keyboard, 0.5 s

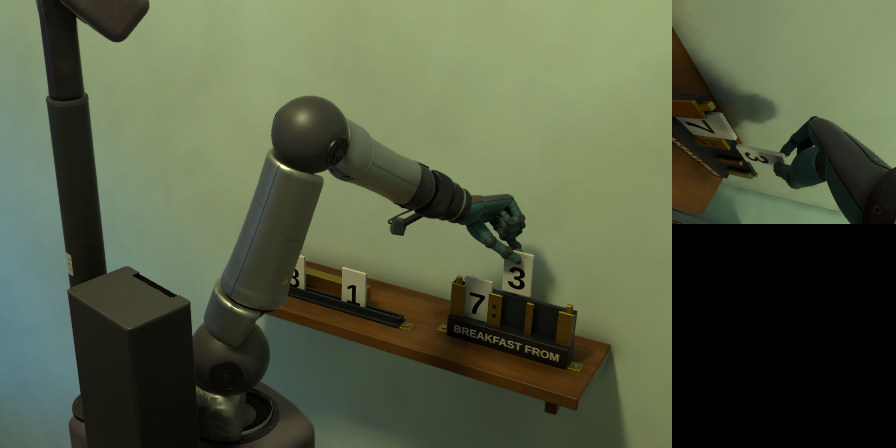R 310 746 1471, 67 67 -33, 51 -9 86, 0, tips 15 37 124, 16 53 125, 7 45 63, -10 43 56, -22 42 51. Camera 935, 0 43 90, 100 0 0

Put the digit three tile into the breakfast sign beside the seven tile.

> d1 f4 w2 k2 e1 j1
